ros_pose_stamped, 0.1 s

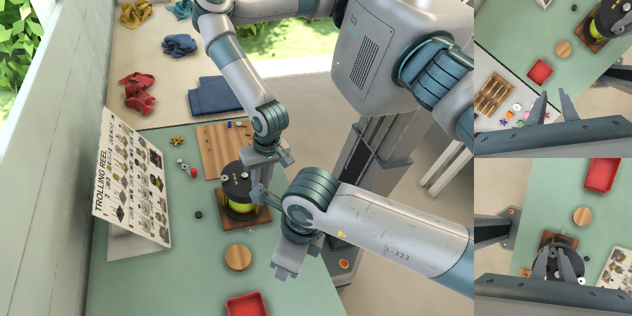R 418 157 177, 0 1 -100, 99 15 0, 23. L 453 431 264, 0 0 -100, -63 -77 0, 31. Base. Camera 626 639 874, -18 -65 -74, -97 23 3
right_pose: {position: {x: 0.4179, y: 0.1572, z: 0.1769}, orientation: {x: -0.653, y: -0.757, z: -0.001, w: 0.003}}
right_gripper: {position: 0.0226}
left_pose: {position: {x: 0.4527, y: 0.4313, z: 0.2645}, orientation: {x: 0.942, y: -0.337, z: -0.001, w: 0.000}}
left_gripper: {position: 0.0308}
base: {forward: 0.0000, left: 0.0000, turn_left: 0.000}

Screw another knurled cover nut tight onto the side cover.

right_pose: {position: {x: 0.4182, y: 0.1550, z: 0.1770}, orientation: {x: -0.864, y: -0.503, z: 0.000, w: -0.002}}
right_gripper: {position: 0.0173}
left_pose: {position: {x: 0.4527, y: 0.4308, z: 0.2648}, orientation: {x: 0.942, y: -0.337, z: -0.001, w: -0.001}}
